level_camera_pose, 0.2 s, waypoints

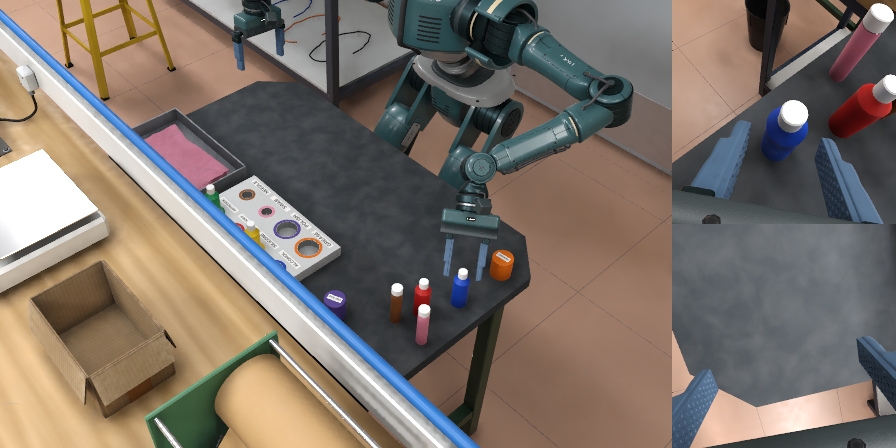R -201 1047 1641, 0 99 -12, -75 -8 -65, 110. L 237 1140 1006, -15 71 -69, -98 0 21, 52. Base. Camera 1212, -1 71 71, 100 1 0
R450762660500599488425492435110 L559785501485571431402500521052 B500500500

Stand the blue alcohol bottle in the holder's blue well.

L559788499484571432402499522051 B500501500
